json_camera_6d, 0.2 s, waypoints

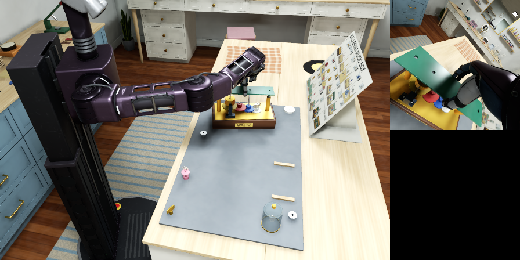R 192 -160 1222, 5 77 64, 4 -64 77, 51, tips 13 6 105, 20 70 105, 6 70 106, -8 35 47, -18 35 43. Base. Camera 1704, -5 -77 -64
{"arm": {"position": [0.192, -0.160, 1.222], "rotation": [-0.998, 0.014, 0.061, 0.038, -0.639, 0.768], "gripper": 0.051, "thumb": [0.013, 0.006, 0.105], "index": [0.020, 0.070, 0.105], "middle": [0.006, 0.070, 0.106], "ring": [-0.008, 0.035, 0.047], "little": [-0.018, 0.035, 0.043]}, "base": [0.000, 0.000, 0.000]}

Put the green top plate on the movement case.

{"arm": {"position": [0.192, -0.158, 1.224], "rotation": [-0.993, 0.062, 0.099, 0.038, -0.632, 0.774], "gripper": 0.036, "thumb": [0.014, 0.021, 0.104], "index": [0.020, 0.062, 0.105], "middle": [0.005, 0.062, 0.104], "ring": [-0.008, 0.035, 0.047], "little": [-0.018, 0.035, 0.043]}, "base": [0.000, 0.000, 0.000]}
